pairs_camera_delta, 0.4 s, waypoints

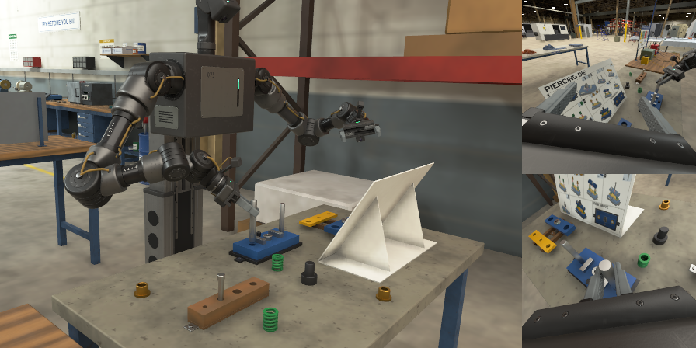R -19 106 1286, 77 61 20, 8 21 -97, 18. L 354 -134 1577, -12 35 -93, -97 15 18, 110. Camera 506, 4 -98 -21

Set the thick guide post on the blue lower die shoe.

R: position x=+0 y=+2 z=+1 grip=-10 | L: position x=+1 y=+0 z=+1 rotation rx=+0.0 ry=-0.5 rz=-0.1
